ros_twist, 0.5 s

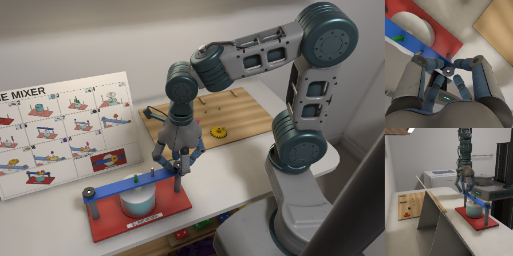R 342 211 138, 0 0 -100, -13 -99 0, 38, tips 0 -28 157, 28 0 158, 0 29 157, -29 0 157. Base. Camera -136 425 736, 66 -34 -66, -41 -91 6

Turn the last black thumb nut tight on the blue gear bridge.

twist: {linear: {x: 0.000, y: 0.000, z: 0.001}, angular: {x: 0.00, y: 0.00, z: 1.95}}
gripper: {position: 0.038}
thumb: {thumb_x: 0.000, thumb_y: 0.000, thumb_z: 0.000}
index: {index_x: 0.000, index_y: 0.000, index_z: 0.000}
middle: {middle_x: 0.000, middle_y: 0.000, middle_z: 0.000}
ring: {ring_x: 0.000, ring_y: 0.000, ring_z: 0.000}
cmd_vel: {linear: {x: 0.000, y: 0.000}, angular: {z: 0.000}}
